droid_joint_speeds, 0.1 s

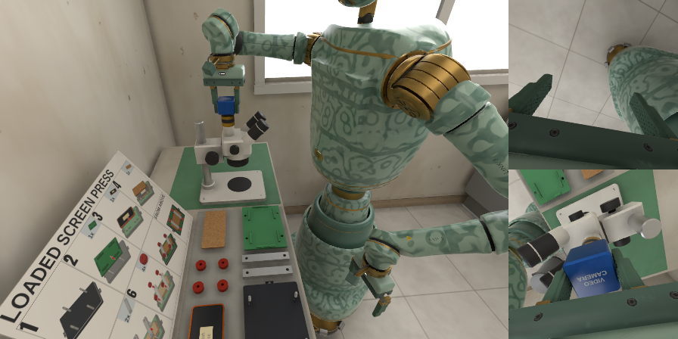R joints 102 25 -78 105 143 -128 -124, 439 -76 1068, 0 1 -100, 94 -34 0, 52. L joints -36 45 -15 115 40 -70 52, 137 337 624, 0 0 -100, 0 -100 0, 110. Torso joints 306. Base. Camera 536 637 1340, -20 -80 -57, -97 25 -2

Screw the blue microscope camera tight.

[0.39, 0.07, -0.47, 0.01, -0.09, 0.63, 1.76, 0.62, 0.00, 0.00, 0.00, 0.00, -0.01, 0.01, 0.00, 0.00, 0.001, 0.000, 0.000, 0.00]
